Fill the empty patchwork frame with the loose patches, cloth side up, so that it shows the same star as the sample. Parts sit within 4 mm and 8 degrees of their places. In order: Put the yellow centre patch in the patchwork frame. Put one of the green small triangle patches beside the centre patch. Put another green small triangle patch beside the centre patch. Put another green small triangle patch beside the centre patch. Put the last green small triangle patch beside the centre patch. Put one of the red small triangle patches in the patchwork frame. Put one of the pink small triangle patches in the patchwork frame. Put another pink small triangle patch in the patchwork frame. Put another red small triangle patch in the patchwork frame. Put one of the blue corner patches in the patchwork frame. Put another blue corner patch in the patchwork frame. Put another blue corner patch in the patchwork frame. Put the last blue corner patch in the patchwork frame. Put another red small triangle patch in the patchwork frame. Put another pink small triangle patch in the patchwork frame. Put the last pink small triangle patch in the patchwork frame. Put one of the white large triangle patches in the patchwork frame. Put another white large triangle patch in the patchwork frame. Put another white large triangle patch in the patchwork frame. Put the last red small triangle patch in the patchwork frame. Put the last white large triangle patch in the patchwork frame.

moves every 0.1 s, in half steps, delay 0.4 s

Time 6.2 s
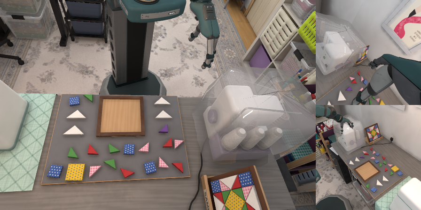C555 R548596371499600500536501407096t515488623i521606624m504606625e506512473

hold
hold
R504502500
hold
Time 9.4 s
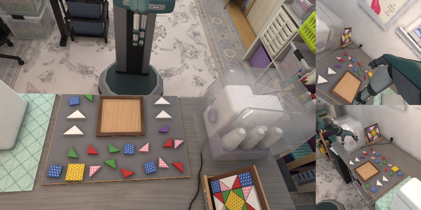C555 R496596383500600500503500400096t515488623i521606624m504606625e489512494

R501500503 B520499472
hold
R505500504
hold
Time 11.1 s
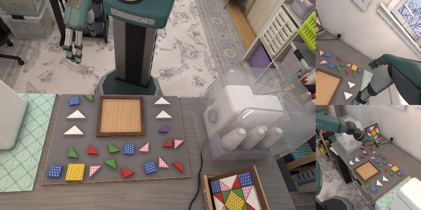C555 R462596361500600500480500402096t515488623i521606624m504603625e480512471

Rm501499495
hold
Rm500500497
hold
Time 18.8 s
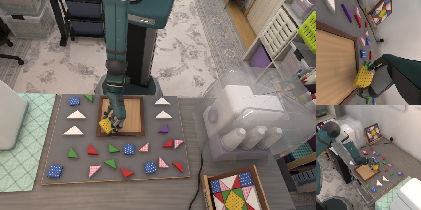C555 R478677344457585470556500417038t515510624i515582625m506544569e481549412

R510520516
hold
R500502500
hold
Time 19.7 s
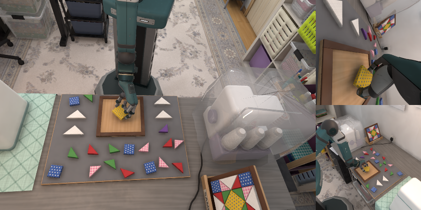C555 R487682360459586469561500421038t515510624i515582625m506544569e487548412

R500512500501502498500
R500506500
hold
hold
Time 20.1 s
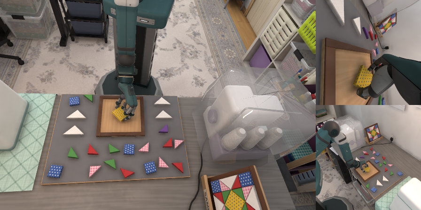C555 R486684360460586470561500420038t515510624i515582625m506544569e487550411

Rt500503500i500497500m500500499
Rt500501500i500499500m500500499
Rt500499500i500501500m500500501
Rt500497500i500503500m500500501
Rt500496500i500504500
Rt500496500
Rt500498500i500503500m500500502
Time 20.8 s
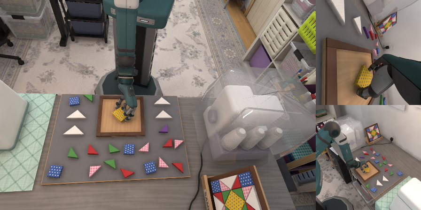C555 R487686360460587470560500420038t515510624i515582625m506544568e487551410

Rm500500504
R500500500
R500486500m500500503
R500474500
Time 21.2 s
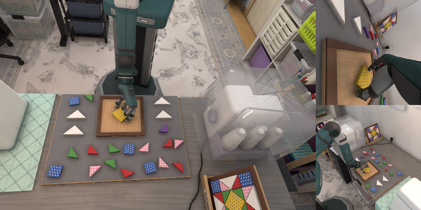C555 R487686360460587470560500420044t515506624i515586625m506544569e487551410

R499480502
R500494500
hold
hold
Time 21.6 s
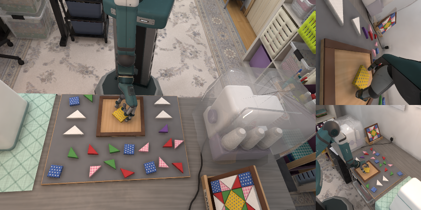C555 R487683360460587470560500420045t515505624i515588625m506544574e487550411

R499486502
R499474502
R500482500
hold
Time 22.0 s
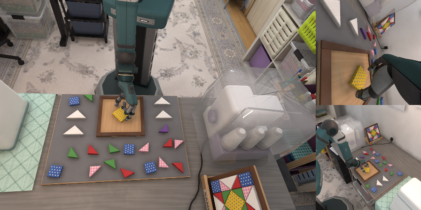C555 R487682360460587470560500420045t515505624i515588625m506544574e487548412

hold
hold
R488500488504508495500t500506500i500494500
R477500474508518488500t500512500i500488500
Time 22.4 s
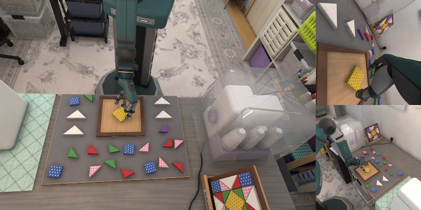C555 R487678360460587470560500420045t515505624i515588625m506544574e486544415

R461500455511530481500t500512500i500488500
R447500439514542476500t500510500i500490500
R433498422513552468500t500507500i500495500
R422498412510558465500t500501500i500497500
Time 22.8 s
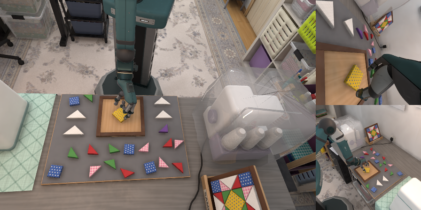C555 R486678359461588472558500419043t515507624i515586625m506544574e486544415

R415500409505560465500t501502500
R413500408503562466500i500495499m500500499
R412500410498562466500t500502500i500499500m500500501
R411502412494560466500t500503500i500497500m500500499
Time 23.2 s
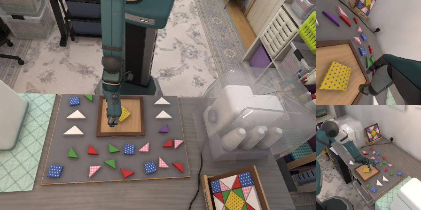C555 R474678345475597493526500404023t515521624i515573625m506544574e479546414

R420512420489554471500t500501500i500502500m500500501
R434524434490544475500
R454532456492530485500
R474534479493516492500
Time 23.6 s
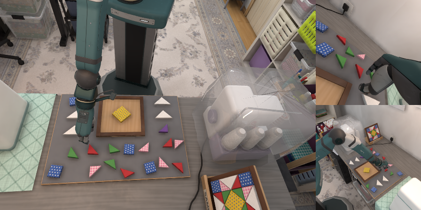C555 R457678326500600501481501402020t515522624i515570625m506543574e470555409

R488524492
hold
R500504500500500500500
hold
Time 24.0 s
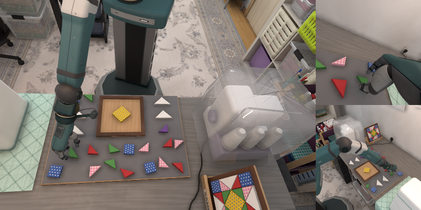C555 R445682313516599493454501411020t515523624i516572625m506543575e463567405

R500502500
R500504500t500505500i500497500
R500516500
R500528500499498502500t500505500i500496500
R500524500t500504500i500497500
R500512500t499504500i499496500
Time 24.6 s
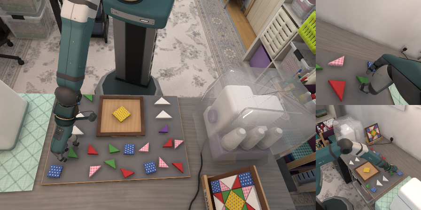C555 R444684313516598492453500412020t515523624i516572625m506543575e462570404

Rt499504500
Rt500504500i500496500
Rt500501500i500499500
Rt501503499i501497499m500500498
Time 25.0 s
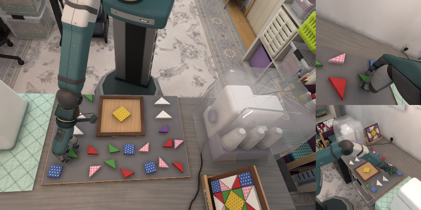C555 R444688313515598492453500411012t516529624i516568625m506543575e462573403

Rm500500497
Rt500505499i500495499m500500497
R500502500499504497500m500500497
R498500499498506495500m500500497
R497486501m500500497
R499470502
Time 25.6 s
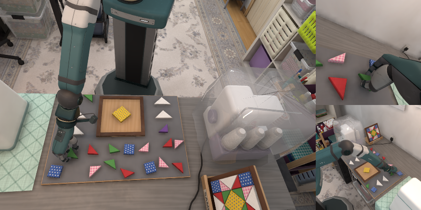C555 R444688313515598492454500411008t515531624i516565625m506544573e462573403

R505462504
R511462510
R531468528500496500500
R553476547500492500500
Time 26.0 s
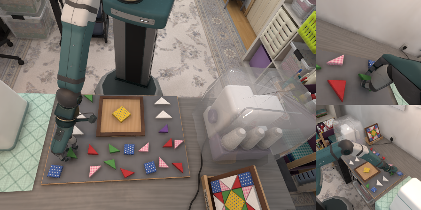C555 R444686313517598490451500413008t515532625i515565625m507544569e462572403

R573488565502490501500
R584498575503488499500
R589502578500486500500
R589502578500486500500
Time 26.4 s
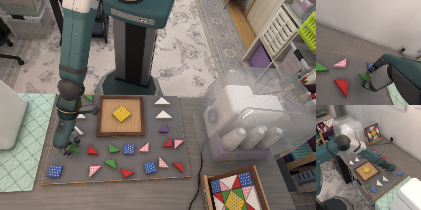C555 R449678317517598490453499412008t515532625i515565625m507544568e463564406

R584508571503486499500
R573514561503488499500
R551522542501490498500
R532526526500494500500
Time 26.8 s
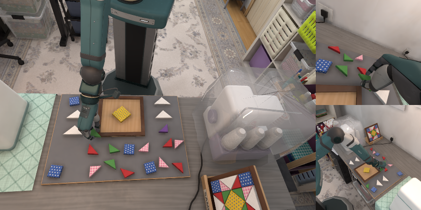C555 R466677333518598491461499408008t515532625i515565625m507544568e471553410

R518520513
hold
R503502499503500499500
hold
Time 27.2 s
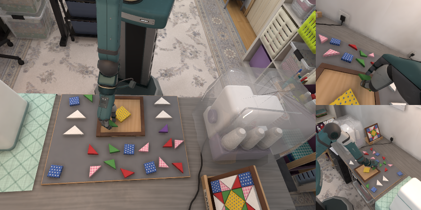C555 R479680344518598493468499405008t515532625i515565625m507544568e477549412

R501502498500500500500
hold
hold
R497510501
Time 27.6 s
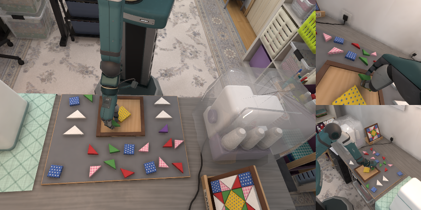C555 R480681345519598494469501405008t515532625i515565625m507544568e478550411

R497518501
R497522501
R498520504499498502500
R498512504
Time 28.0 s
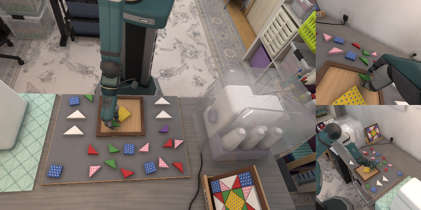C555 R481682345519598494469500405008t515532625i515565625m507544568e478550411

R499506502500500500500
hold
hold
Rt501503499i501497499
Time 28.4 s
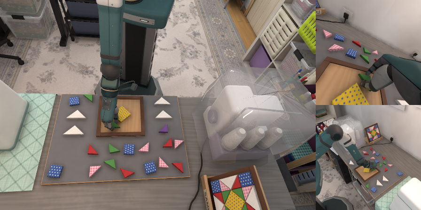C555 R480685346518598494470500405008t515532625i515565625m507544568e478553409

Rt500501500i500499500
Rt500499500i500501500
Rt500497500i500503500
Rt500495500i500505500
Rt500496500i500504500
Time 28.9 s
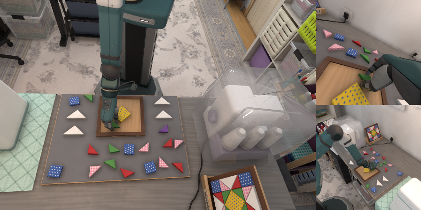C555 R480686346518598494470500405008t515531625i515565625m507544568e478553409

Rt500496500i500501500m500500502
Ri500499500m500499503
R501502498503500499500m500499503
R500500496516500499500m500500502
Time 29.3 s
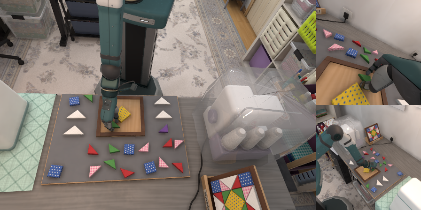C555 R480686346518598494470500405013t515528625i515568625m507544568e478553409

R499496493529500498500m500500502
R498494490536500499500
R499494493534500498500m500501502
R501498503521500499500
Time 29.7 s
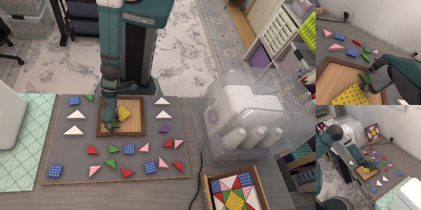C555 R480686346518598496469502405016t515525625i515569625m507543571e478553409

R500500513
R499500515
R500502513
R500502513
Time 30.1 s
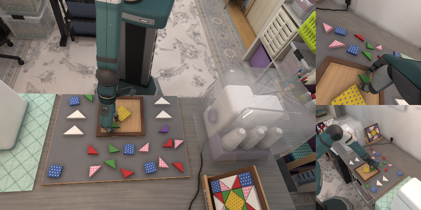C555 R480684345519596518470523408017t515525625i515569625m507543573e478553409

R500502513
R499502515
R500502513
R500502509
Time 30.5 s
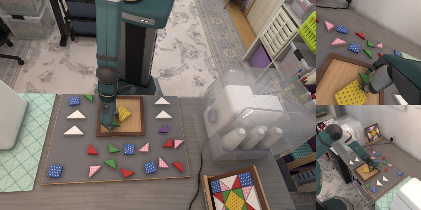C555 R480684348520596520470526408017t515525625i515569625m507544574e478552410

R501502507
hold
hold
hold
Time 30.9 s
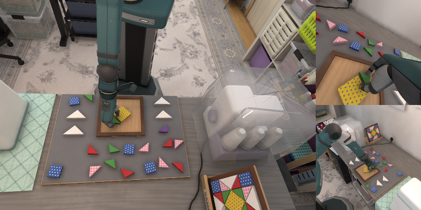C555 R480684351520596520470526408017t515525625i515569625m507544574e478550411

R500488496t500498500i500502500
R500474491
R501472485499498502500
R501478474496496503500
R501486452494492504500
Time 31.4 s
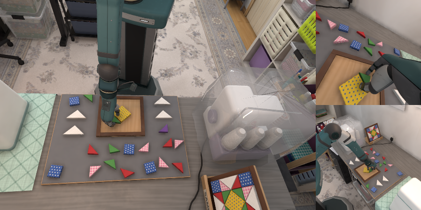C555 R480684352520596520470526408017t515525625i515569625m507544574e478550411

R500494429488490506500
R502500412486488507500
R502502402483486508500
R502502397482486509500
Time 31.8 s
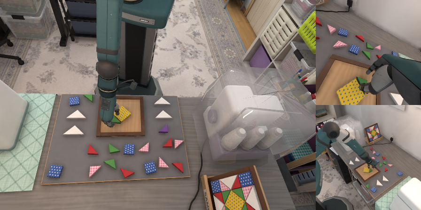C555 R480679348519596520471525407020t515523625i515571625m507544574e478547413

R501504399482486509500
R501514410483488508500
R503524424486490507500
R502532450489492504500
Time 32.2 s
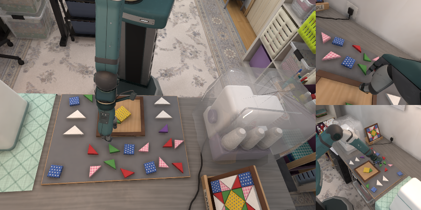C555 R480677330513598512479515403020t515523625i515571625m507544574e479554408

R500532476492496503500
R500522491
hold
hold
